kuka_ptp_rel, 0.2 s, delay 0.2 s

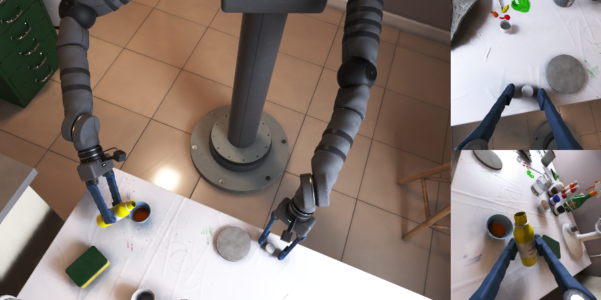R joints 27 64 -42 81 -96 29 -93, 644 -471 817, 74 28 -61, 67 -32 67, 36. L joints 64 -4 -62 30 -140 67 147, 738 -30 769, 30 -28 -91, -68 -73 0, 52. Camera 1005 -249 1837, -48 8 -88, 6 100 6

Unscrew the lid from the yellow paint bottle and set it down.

R: PTP_REL {A1 1.08, A2 -0.04, A3 -1.70, A4 0.50, A5 -6.26, A6 -1.10, A7 0.28}
R: GRIP(25.9)
L: PTP_REL {A1 -1.85, A2 7.96, A3 -0.05, A4 15.79, A5 -2.12, A6 1.94, A7 6.17}
